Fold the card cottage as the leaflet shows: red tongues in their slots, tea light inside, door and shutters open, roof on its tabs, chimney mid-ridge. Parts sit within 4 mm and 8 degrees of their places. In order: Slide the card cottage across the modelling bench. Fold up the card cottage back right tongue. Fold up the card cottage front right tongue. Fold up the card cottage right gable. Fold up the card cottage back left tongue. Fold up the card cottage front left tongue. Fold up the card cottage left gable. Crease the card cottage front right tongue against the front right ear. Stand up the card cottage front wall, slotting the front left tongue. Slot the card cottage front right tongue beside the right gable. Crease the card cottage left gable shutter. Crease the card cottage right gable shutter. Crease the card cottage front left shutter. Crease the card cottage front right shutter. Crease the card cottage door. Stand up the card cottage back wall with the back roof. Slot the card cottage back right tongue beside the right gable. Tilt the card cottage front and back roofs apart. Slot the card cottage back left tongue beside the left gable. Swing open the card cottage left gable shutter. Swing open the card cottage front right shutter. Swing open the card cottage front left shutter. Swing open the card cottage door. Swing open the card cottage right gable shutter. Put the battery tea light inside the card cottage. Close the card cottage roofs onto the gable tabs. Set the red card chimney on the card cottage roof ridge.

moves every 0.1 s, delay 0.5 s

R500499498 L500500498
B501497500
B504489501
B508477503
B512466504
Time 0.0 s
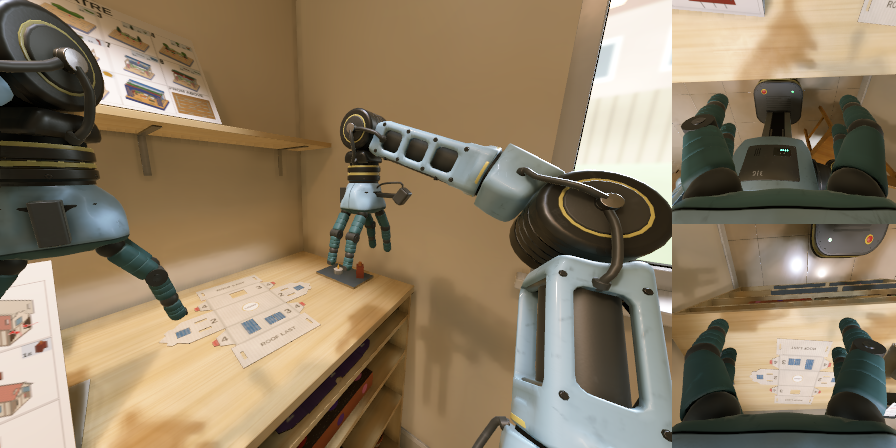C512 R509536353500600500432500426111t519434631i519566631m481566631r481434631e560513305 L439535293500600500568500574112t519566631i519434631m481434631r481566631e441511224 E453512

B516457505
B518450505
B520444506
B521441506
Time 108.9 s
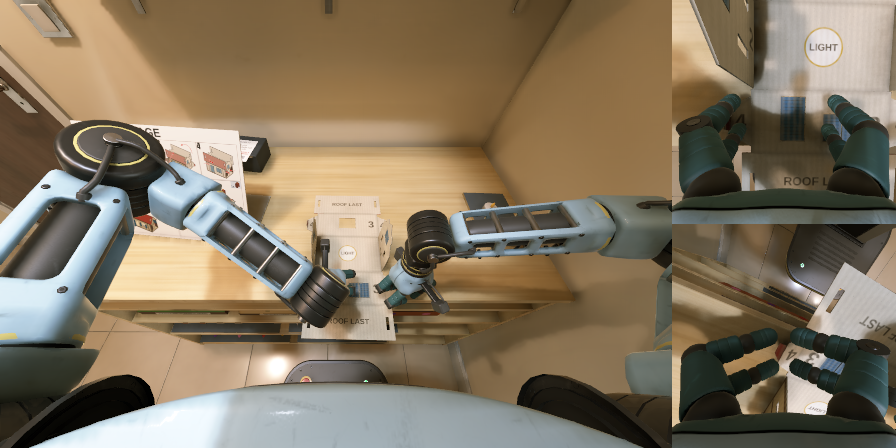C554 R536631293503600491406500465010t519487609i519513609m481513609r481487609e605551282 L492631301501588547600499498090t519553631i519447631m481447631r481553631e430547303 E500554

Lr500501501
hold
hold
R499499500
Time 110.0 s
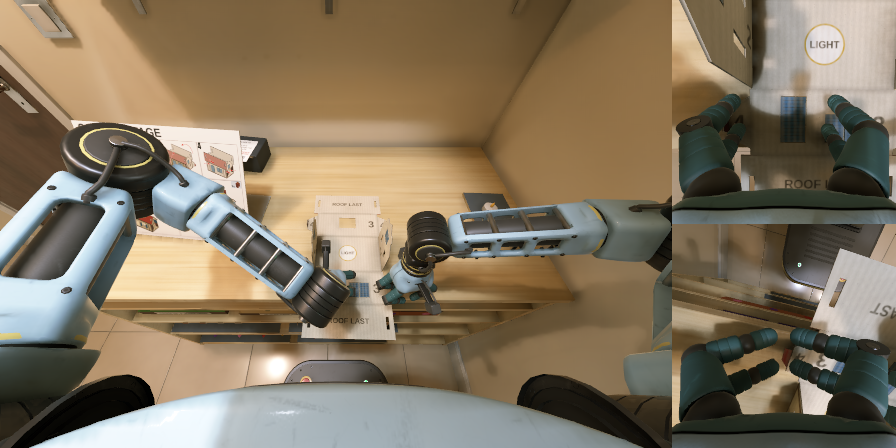C554 R537633294503599490403500476010t519487609i519513609m481513609r481487609e605552283 L492631302501589546600500498090t519553631i519447631m481446631r481553631e430547303 E500554

R499510501501500498500 Lm500501500
R499508500
R499507499
R499507499 Lr500503500
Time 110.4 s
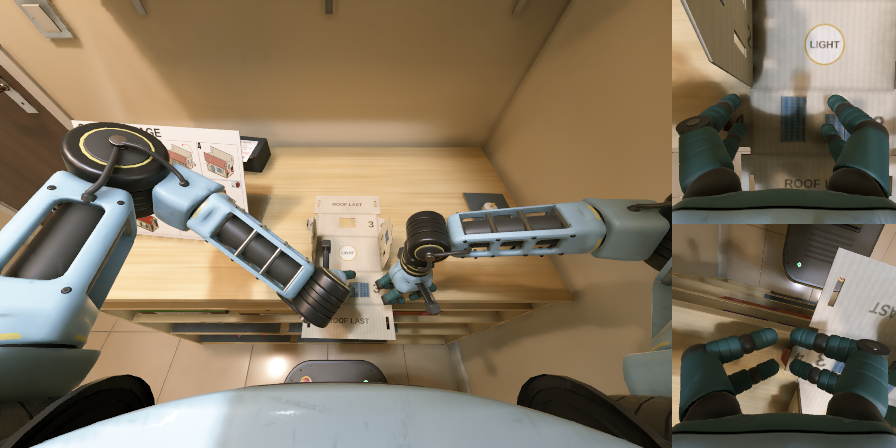C554 R537634294503599490403501476010t519487609i519513609m481513609r481487609e604553284 L492631302501589546600500498090t519553631i519447631m481447632r481553632e430547303 E500554

R500506500
R500505500500499499500
hold
hold
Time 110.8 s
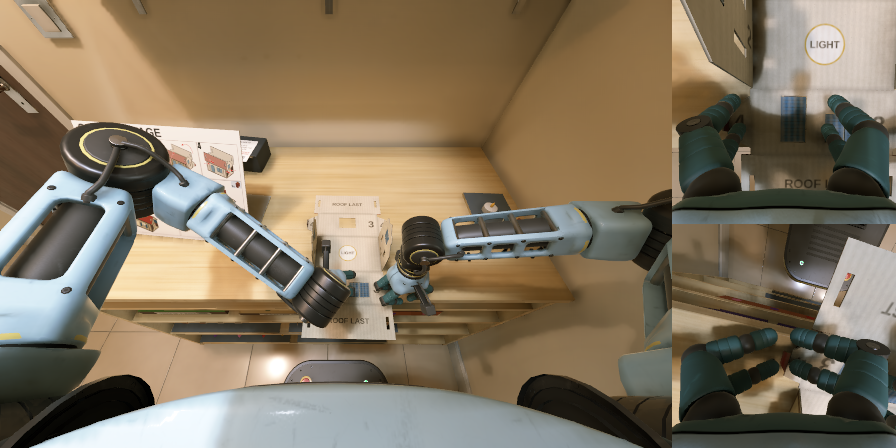C554 R536637295505599491403502476010t519487609i519513609m481513609r481487609e603554285 L492631302501589546600500498090t519553631i519447631m481447631r481553631e430547303 E500554

R499501500500500500500m500502502
Rr500499501
hold
hold
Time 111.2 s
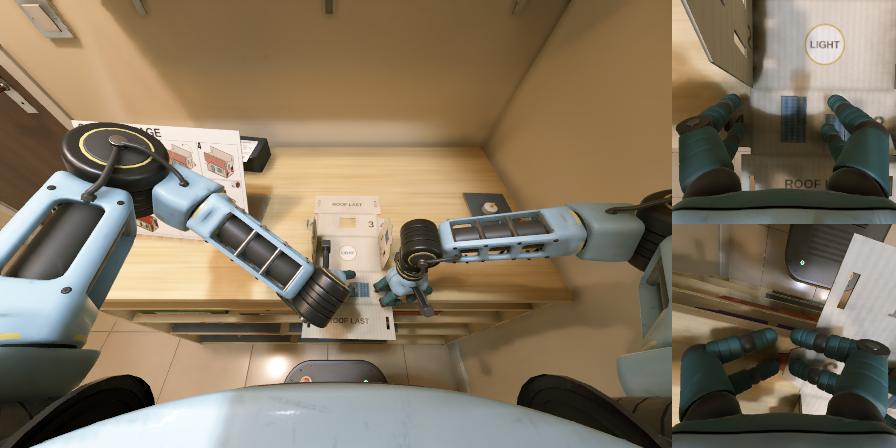C554 R537638295505599491403503475010t519487609i519513609m481512608r481487609e603555285 L492631302501589546600500498090t519553631i519447631m481447631r481553631e430547303 E500554

R501501500m500503503
R503501500
R504501500499500501500r500498501
R505501499499501502500m500503503r500499501
R504502499498501504500
R503503499498501505500
R501503500m500501503r500501500
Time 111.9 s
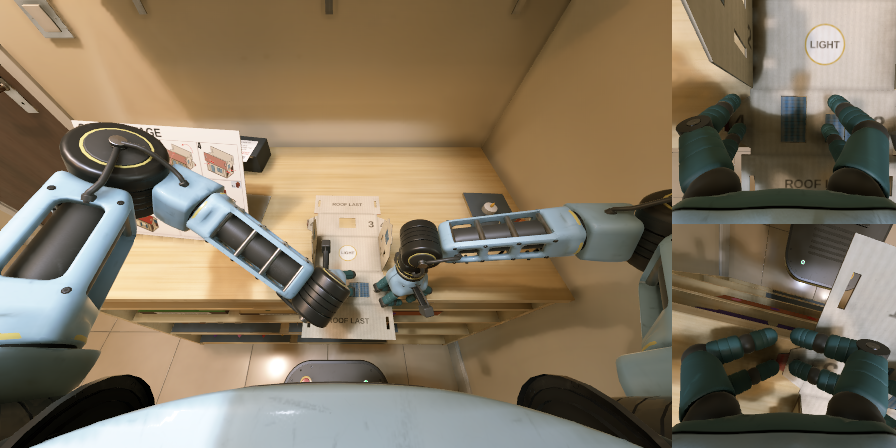C554 R537638295505599491403503475010t519487609i519513609m481512608r481487609e603555285 L492631302501589546600500498090t519553631i519447631m481447631r481553631e430547303 E500554

R499503500
R498503500499500501500
R497502500 Lr500502499
R497502500m500501503
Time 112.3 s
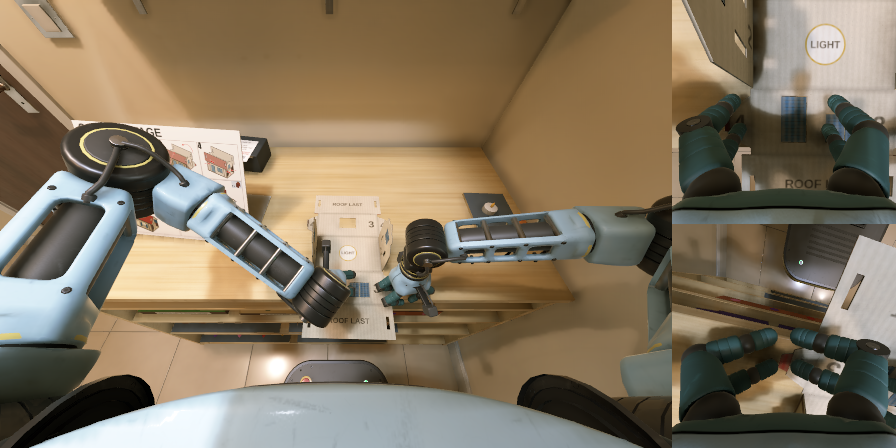C554 R538638295502600490403500476010t519487609i519513609m481514609r481486610e605555283 L492631302501589546600500498090t519553631i519447631m481447631r481553631e430547303 E500554

R496502500
Lr500503500
Rm500503504
Rm500504504 Lm500501501
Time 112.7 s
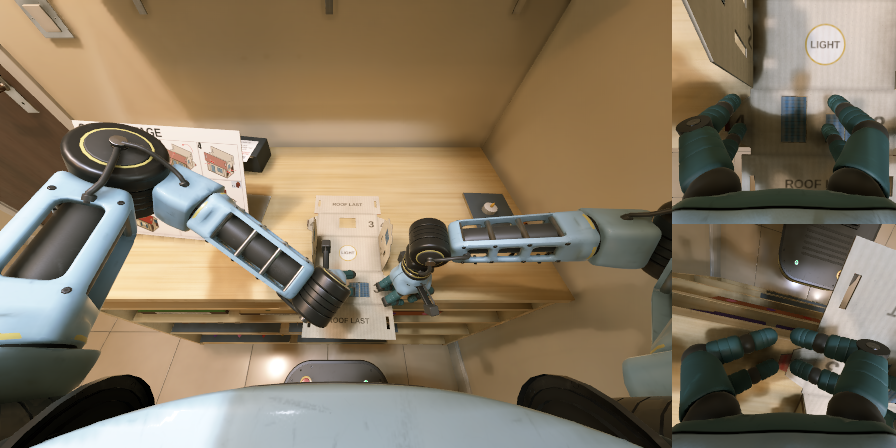C554 R537638295499599490403497476010t519487609i519513609m481513609r481487610e606555282 L492631302501589546600500498090t519553631i519447631m481447631r481553631e430547303 E500554

Lr500503501
Rm500505504r500500499
Rm500506504
Rm500506505
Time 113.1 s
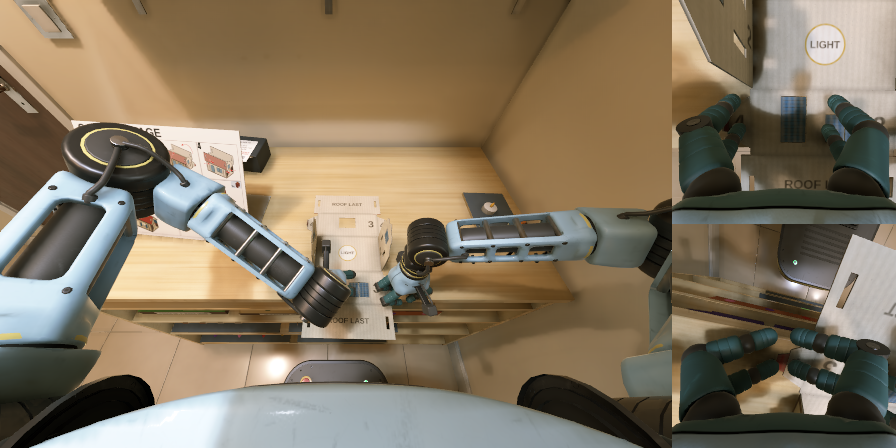C554 R536638295499599489403496476010t519487609i519513609m481511608r481487609e605555283 L492631302501589546600500498090t519553631i519447631m481446631r481553630e430547303 E500554

Rm500507505 Lm500501501
R498502500
R497502500m500508505 Lr500504500
R496502500499500501500
R496502499r500501500
R496502499500500499500m500509506r500501500
R497501499501499496500r500502500
R497501499501499492500
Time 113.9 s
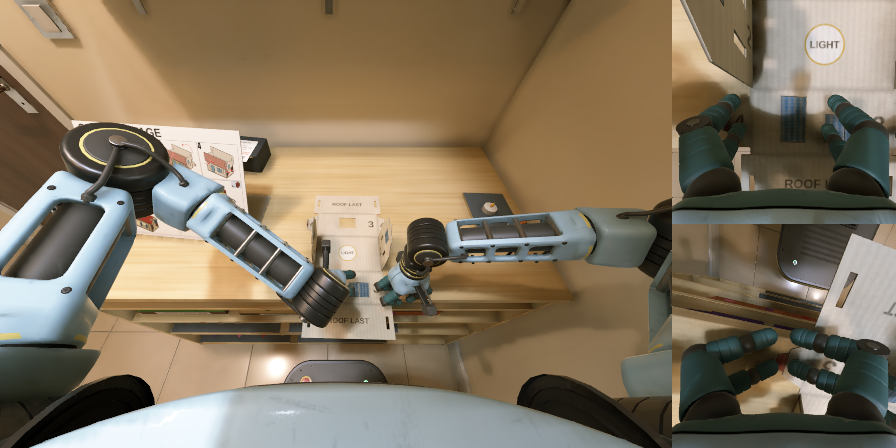C554 R536638295499599489403496476010t519487609i519513609m481511608r481486609e605555283 L492631302501589546600500498090t519553631i519447631m481446631r481553631e429547303 E500554

R497501499502498489500e481498518 Lm500502501
R497500499502498487500r500503499 Lr500505500
R497500499503498486500m500508506r500504498
R496500499503498486500r500505498
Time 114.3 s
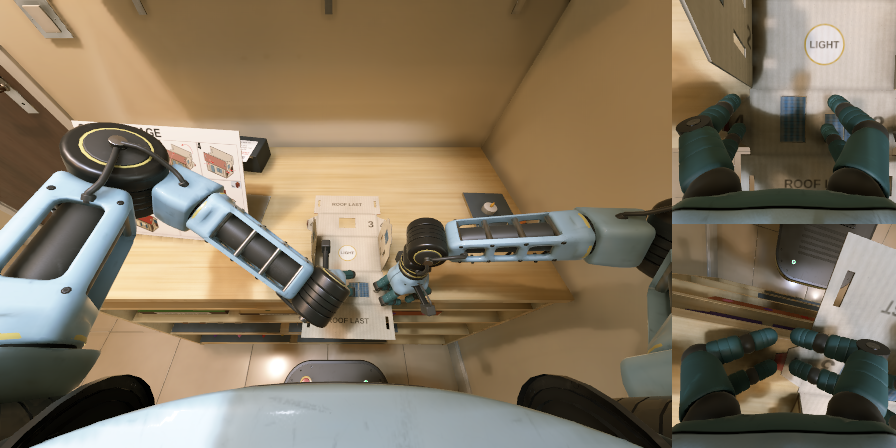C554 R535638295499599490403497477010t519487609i519513609m481513609r481485610e604555283 L492631302501589546600500498090t519553631i519447631m481446631r481553631e429547303 E500554

R496500500503498487500r500505497 Lr500505499
R496500500502498490500r500506497
R496501500r500506496
Rm500508506r500507496
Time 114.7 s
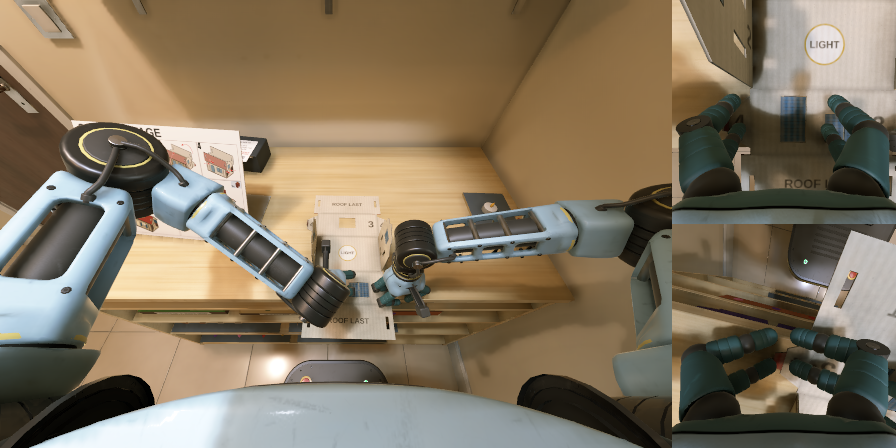C554 R536638295512599493404510476010t519487609i519513609m481513609r481484611e599555289 L492631302501589546600500498090t519553631i519447631m481447631r481553631e429547303 E500554

Rr500507495
Rr500508495
Rr500508494
Rr500509494
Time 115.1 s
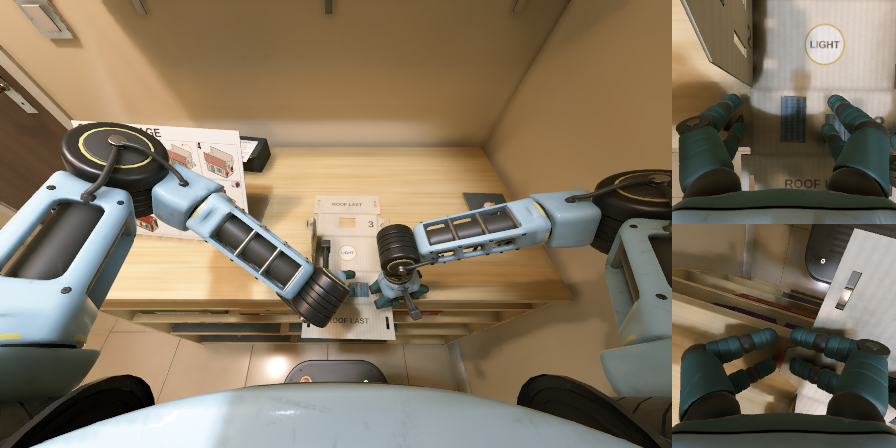C554 R535637295523597496406522475010t519487609i519513609m481513609r481484611e593554293 L492631302501589546600500498090t519553631i519447631m481447631r481553631e429547303 E500554

Rm500508505 Lm500502500r500506499
Rr500509494
Rr500509494
Rr500510494 Lr500506500
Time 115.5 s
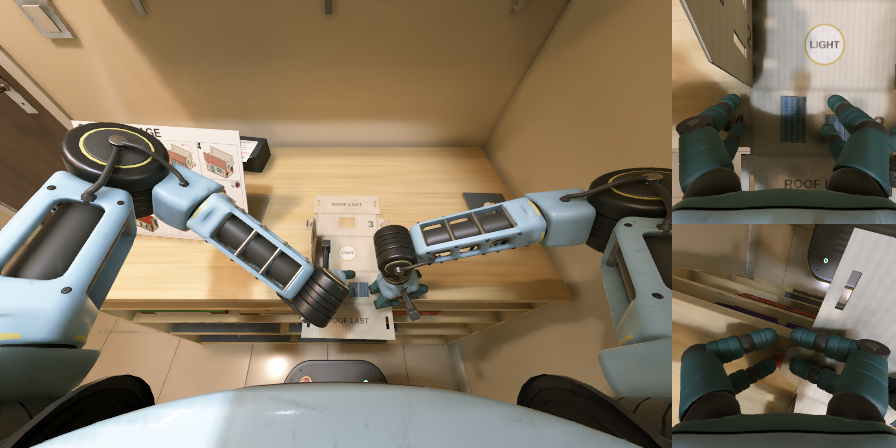C554 R535637295524597496406522475010t519487609i519513609m481513609r481484611e592554293 L492631302501589546600500498090t519553631i519447631m481446631r481553631e429547303 E500554

hold
Rr500510494
hold
Rm500507504r500511494 Lm500503501
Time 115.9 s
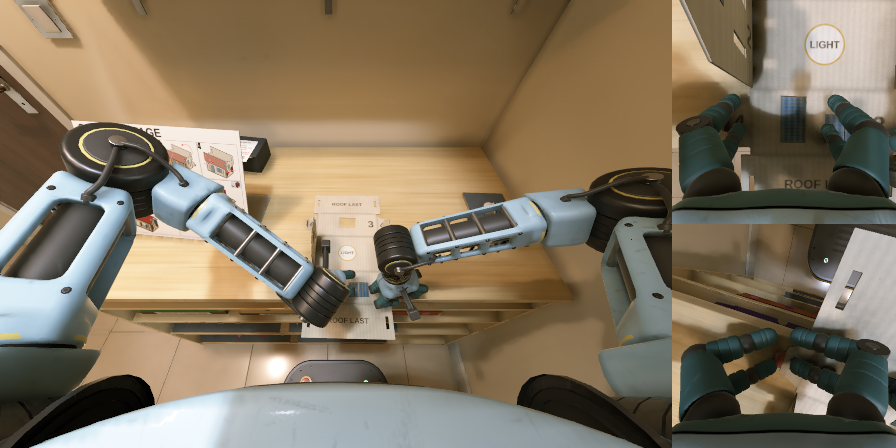C554 R535637295524597496406522475010t519487609i519513609m481514610r481485610e592554293 L492631302501589547600500498090t519553631i519447631m481446631r481553631e429547303 E500554

R496502499
R496501499
R495501499m500506504r500511494 Lm500503502r500507499
R494501499498499501500
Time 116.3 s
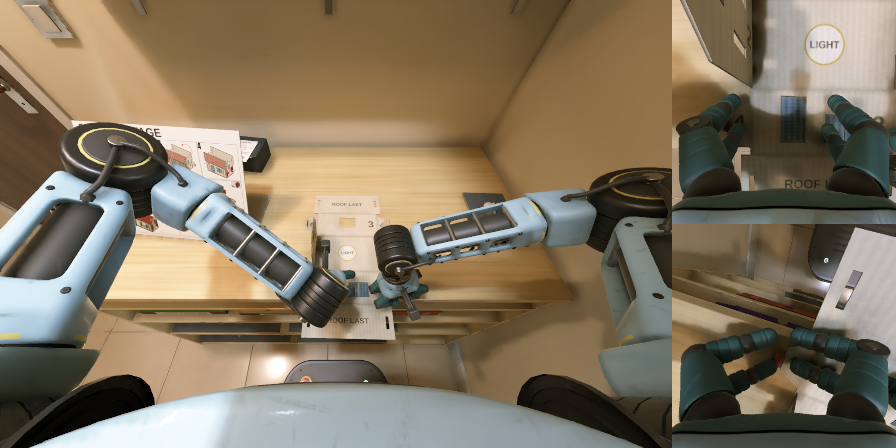C554 R535637295524597496406522475010t519487609i519513609m481514610r481485609e592554293 L492631302502589546600499498090t519553631i519447631m481446631r481553631e429547303 E500554

R493501499498499503500m500504502
R493501499497500506500m500502501r500506498
R494500500497500510500r500496503
R495500500496501514500m500502502r500492505
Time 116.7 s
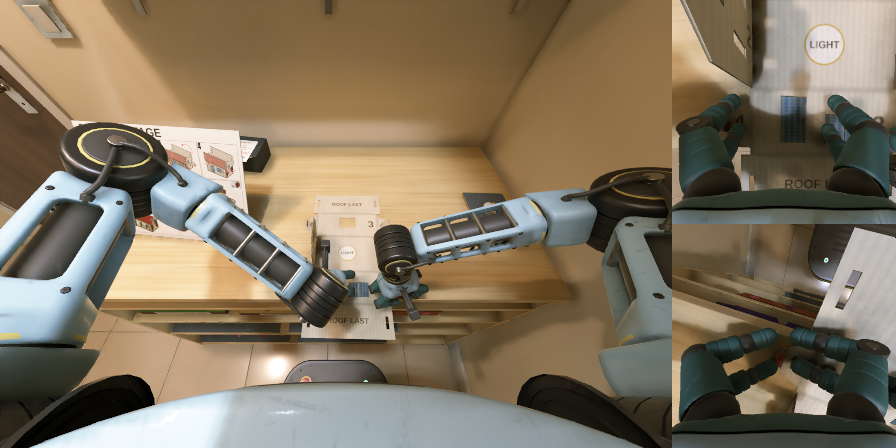C554 R535637295524597497406522475010t519487609i519513609m481515610r481486609e592554293 L492631302502589546600499498090t519553631i519447631m481446631r481553631e429547303 E500554

R496500500496501516500m500501501r500492505 Lm500501501
R496501500496502518500m500499500 Lr500505499
R496501500495502519500m500498499
R496502500495502518500m500497498
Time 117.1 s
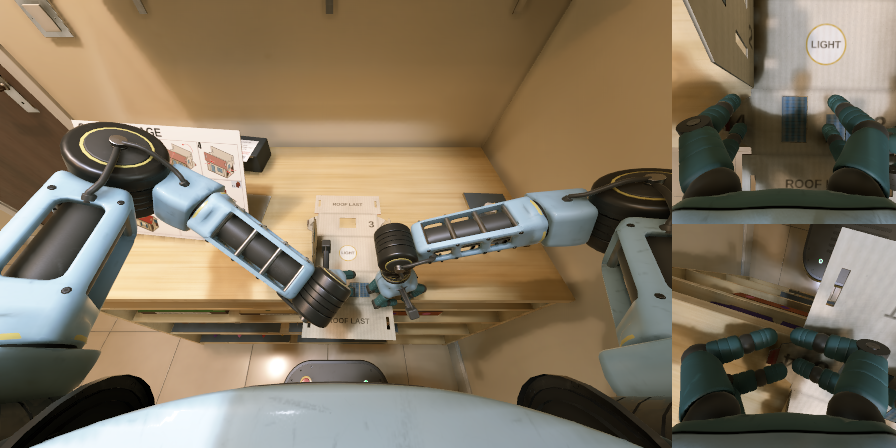C554 R534637295520598495405518475010t519487609i519513609m481516611r481496603e593554293 L492631302501589546600500498090t519553631i519447631m481448631r481554631e430547303 E500554

R497502500496502515500e517501483 Lm500501500
R498502501498501510500m500498498
R499501500499501506500r500499501 Lm500501500r500505500
R501496500500500499500m500499499
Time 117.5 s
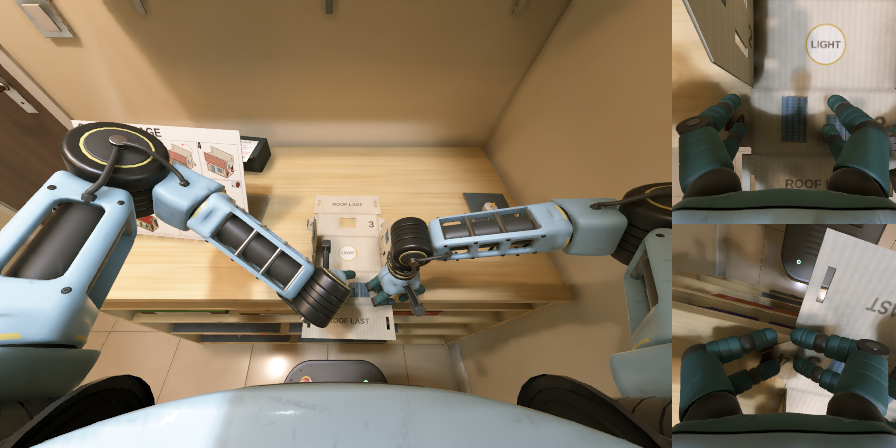C554 R531637294499599489403497476010t519487609i519513609m481516612r481488609e602556286 L492631302501589546600500498090t519553631i519447631m481447632r481554631e430547303 E500554

R503488499502499493500r500498501
R508483499503499488500
R513482499504498486500r500499500
R514487500503499488500
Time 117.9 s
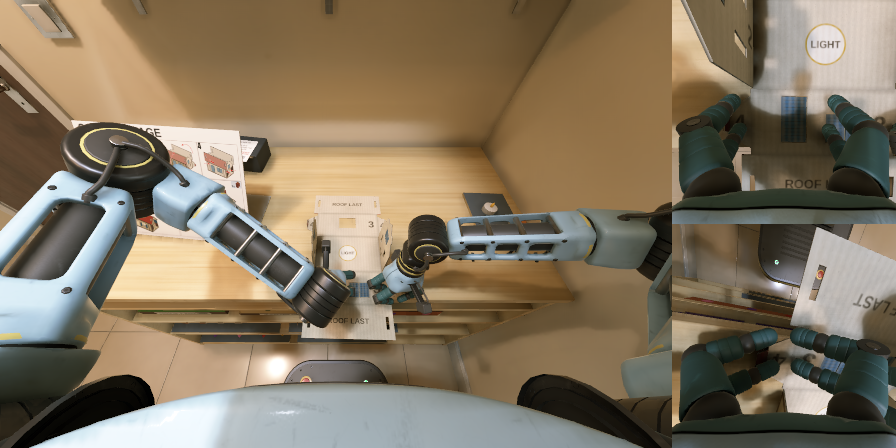C554 R530638295486598486404483478010t519487609i519513609m481514610r481488609e606556281 L492631302501589546600500498090t519553631i519447631m481447631r481554631e430547303 E500554

R509492500502499492500r500501500 Lm500500501
Lr500504500
R501499500
hold
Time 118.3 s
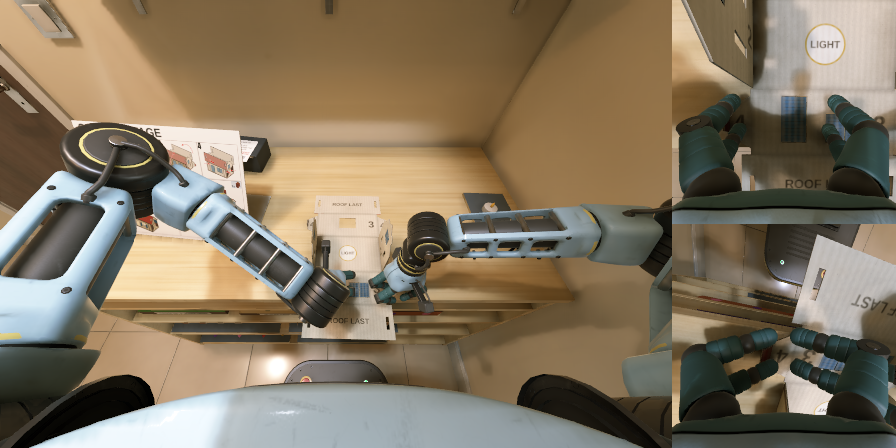C554 R533633294495599488403493477010t519487609i519513609m481514609r481486609e605554283 L492631302501589546600500498090t519553631i519447631m481447631r481554631e430547303 E500554

hold
Lr500504499
hold
hold
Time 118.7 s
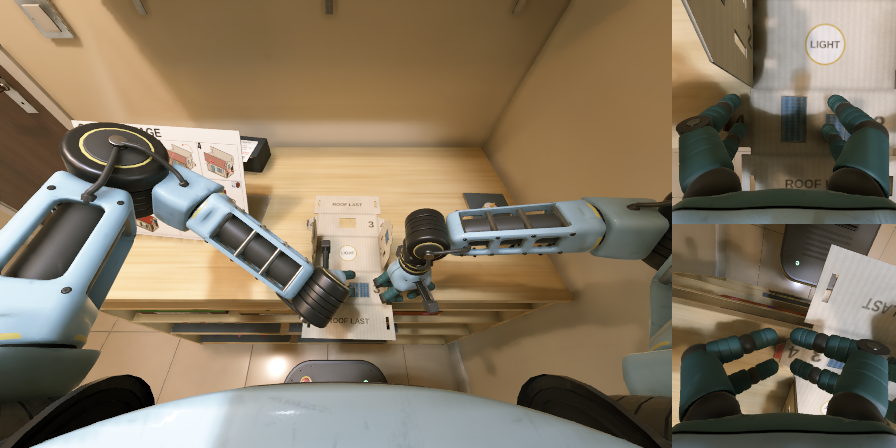C554 R535631294502599490403500476010t519487609i519513609m481514609r481487609e605552284 L492631302501589546600500498090t519553631i519447631m481447631r481553631e430547303 E500554

R500501499
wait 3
R502503500499501505500 Lr500504500
R505506500497501509500
R506508500496501511500
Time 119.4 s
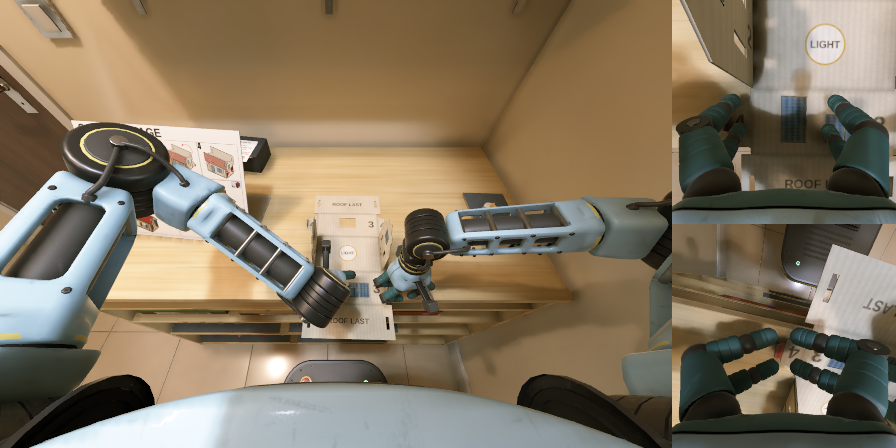C554 R535632294502599490403500476010t519487609i519513609m481514609r481487609e604552284 L492631302501589546600500498090t519553631i519447631m481447631r481553631e430547303 E500554

R506509500497501511500 Lm500500501
R504510500498501508500
R502510500
R500510499
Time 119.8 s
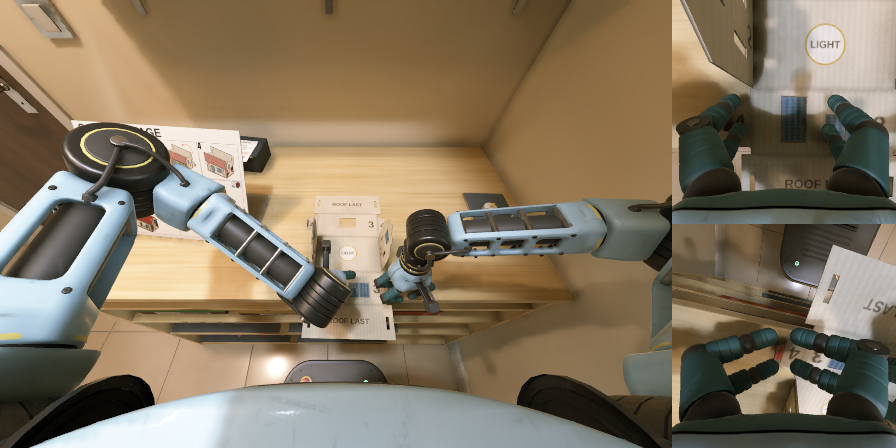C554 R536632294498599489403496476010t519487609i519513609m481514609r481487609e607553281 L492631302501589546600500498090t519553631i519447631m481447631r481554631e430547303 E500554

R500510499
R499508499500500499500
R499504500500500498500 Lr500504500
R497502500501500497500
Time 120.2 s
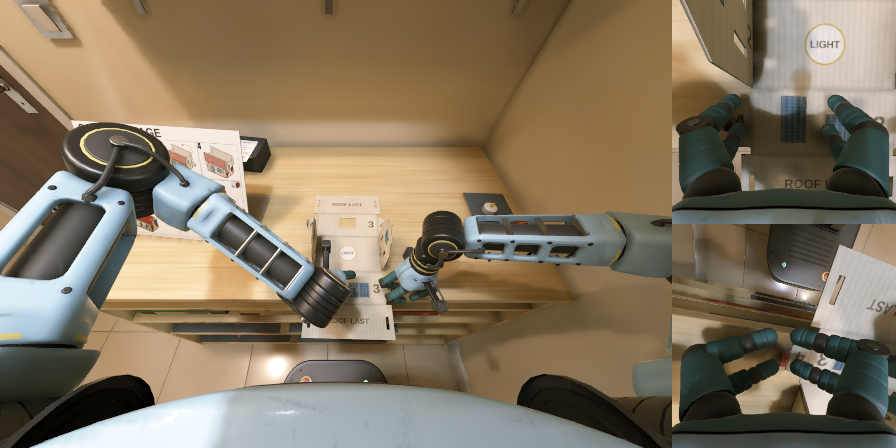C554 R537636294488598486404485477010t519487609i519513609m481514609r481487609e610555277 L492631302501589546600500498090t519553631i519447631m481447631r481553631e430547303 E500554

R496501500501499497500
R495500500501499497500r500499500
R495499500501500497500
R495499500
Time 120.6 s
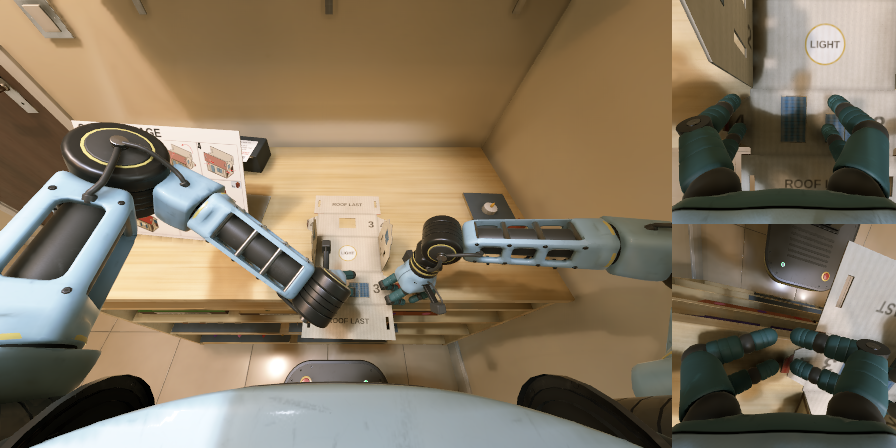C554 R537638294488598486404485478010t519487609i519513609m481514609r481487609e610556277 L492631302501589546600500498090t519553631i519447631m481447631r481553631e430547303 E500554

R495498500
R496498500
R496498500r500501500 Lm500501500
R496499500499499501500
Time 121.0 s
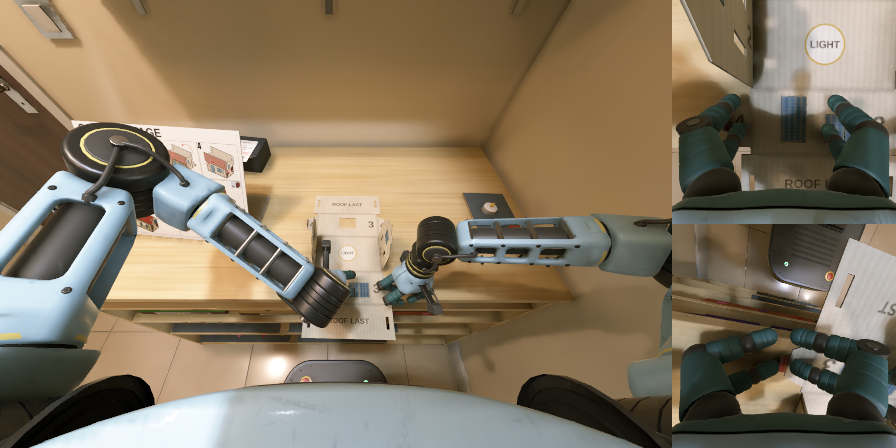C554 R536638294492599487403489477010t519487609i519513609m481513609r481487609e608556279 L492631302501589546600500498090t519553631i519447631m481447631r481553631e430547303 E500554

R495499500
R494499500499500502500r500503499
R494499500
R493500500 Lr500505500
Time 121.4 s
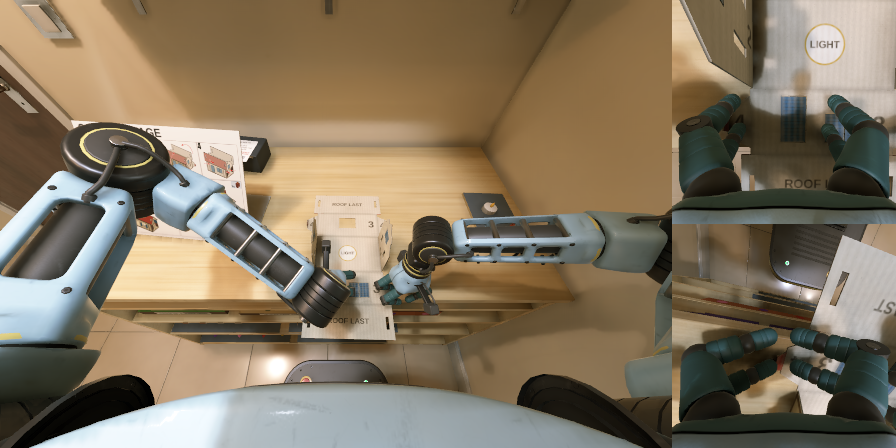C554 R535638294493599488403490477010t519487609i519513609m481513609r481485609e607556280 L492631302501589546600500498090t519553631i519447631m481447631r481553631e430547303 E500554

R493501500499500502500r500503500
R493501499499500503500r500502501
R494501499499500504500r500501501
R494502499 Lm500500501
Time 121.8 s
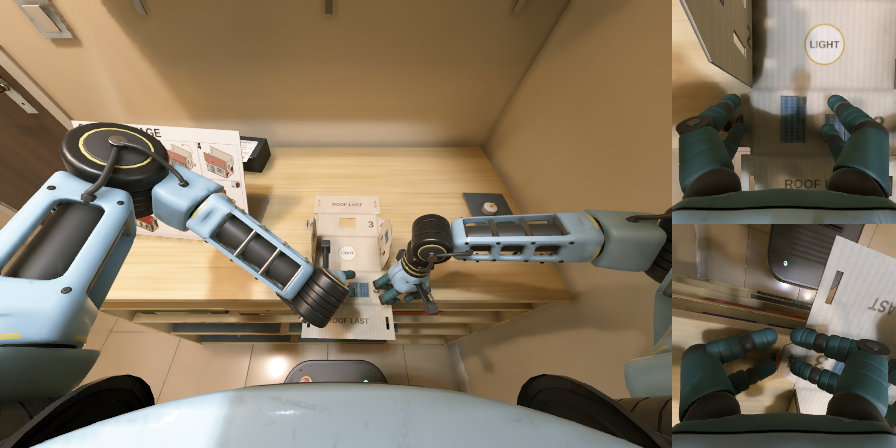C554 R534637295491599487403489477010t519487609i519513609m481513609r481486608e607556281 L492631302502589546600500498090t519553631i519447631m481446631r481553631e429547303 E500554

R494503500499500503500
hold
R497502500r500499501
hold
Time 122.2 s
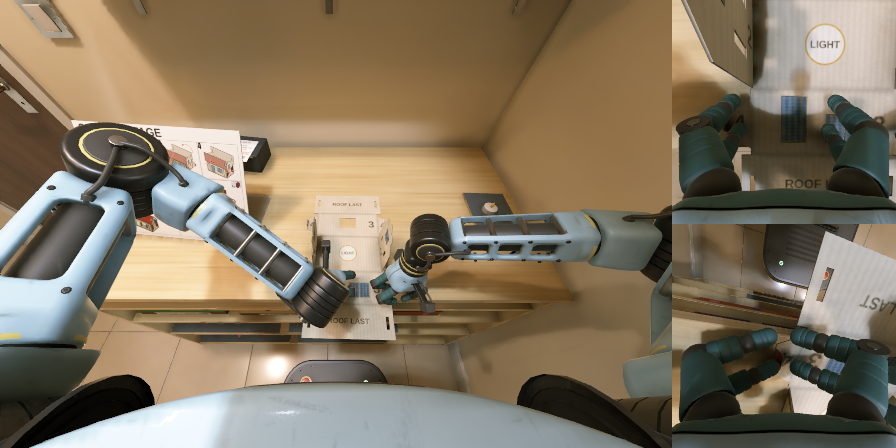C554 R532637294489598486404486478010t519487609i519513609m481513609r481488609e607556281 L492631302502589546600499498090t519553631i519447631m481447631r481554631e429547303 E500554

R499500500r500498502
R501493500501500495500e495494506
R503486500502499491500r500497502e492488510
R507482500503498487500r500497502 Lr500504499
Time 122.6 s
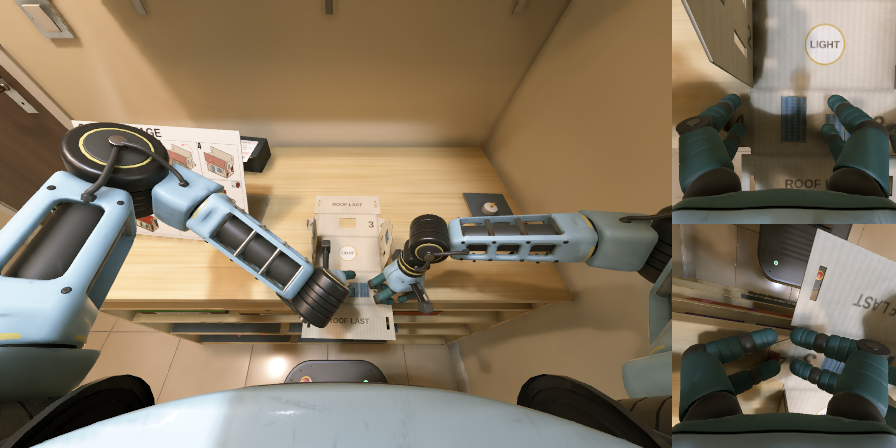C554 R531638295486598486404483478010t519487609i519513609m481513609r481489608e606557281 L492631302501589546600500498090t519553631i519447631m481447631r481553631e430547303 E500554

R509483499504498487500r500498501
R508489499503499490500r500500499
hold
R502498500
hold
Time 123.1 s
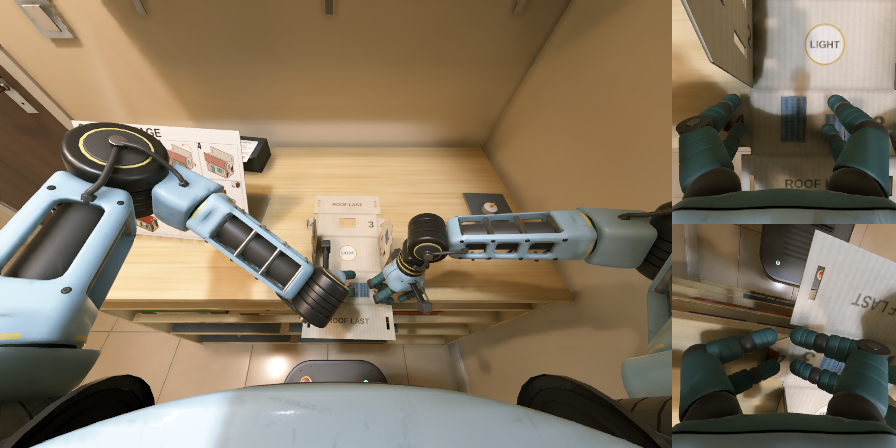C554 R531635295492599487403489477010t519487609i519513609m481513609r481487609e605554283 L492631302501589546600500498090t519553631i519447631m481447631r481553631e430547303 E500554

hold
Lr500504500
hold
hold
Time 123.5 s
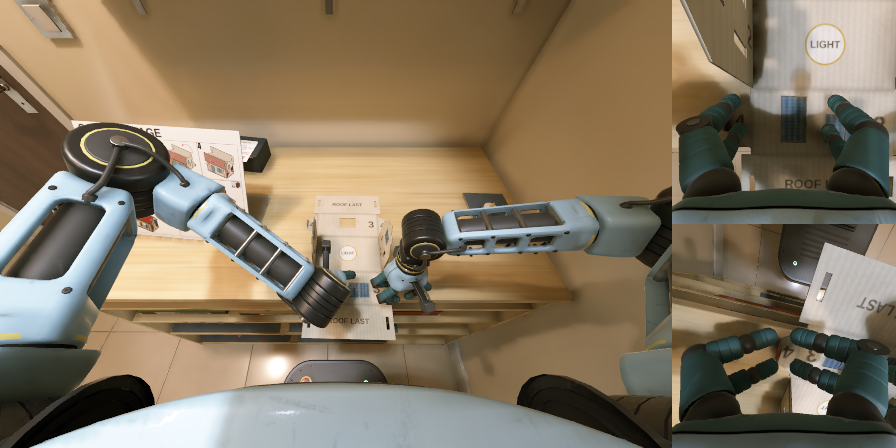C554 R534632294502599490403499476010t519487609i519513609m481513609r481487609e603552285 L492631302501589546600500498090t519553631i519447631m481447631r481554631e430547303 E500554

R501505500
R503510499
R503513499
R503512499
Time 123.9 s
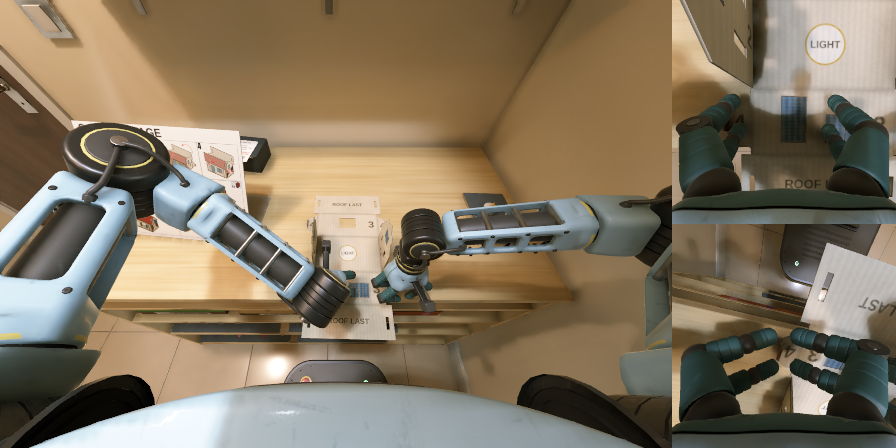C554 R534632294502599490403500476010t519487609i519513609m481513609r481487609e603552285 L492631302501589546600500498090t519553631i519447631m481447631r481554631e430547303 E500554

R502511500500500499500
R501510500
R502508500
R503504500 Lr500503500
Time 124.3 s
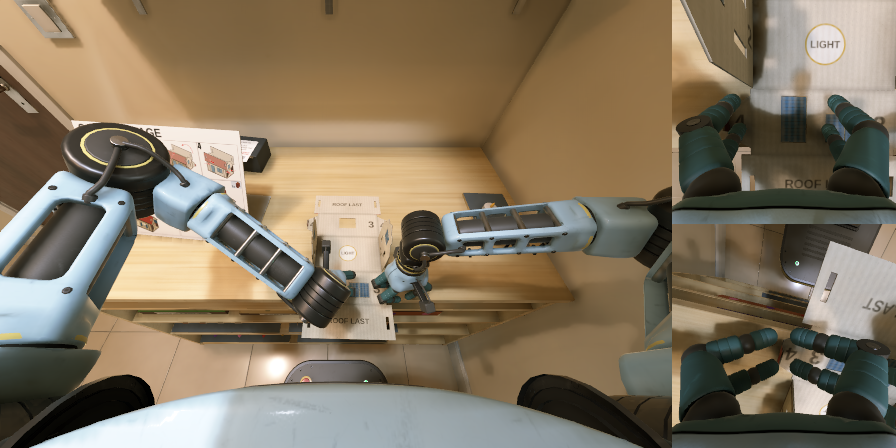C554 R535634294502599490403500476010t519487609i519513609m481513609r481487609e603553285 L492631302501589546600500498090t519553631i519447631m481447631r481553631e430547303 E500554

R504502500
R504500499
R503500499
hold
